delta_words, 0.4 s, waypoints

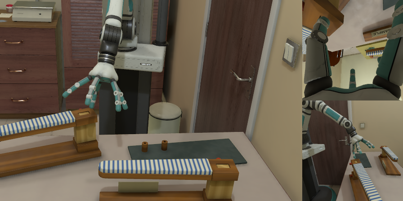R -150 592 1155, -12 85 -52, 35 -45 -82, 158, tips 0 -90 147, 112 -37 129, 53 73 147, -53 73 147, -112 -36 129. Base. Camera 1629, 3 44 90, 100 -6 0

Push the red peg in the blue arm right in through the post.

R down 14 near 1t500501500i500500500m500500500r500500500l500500500
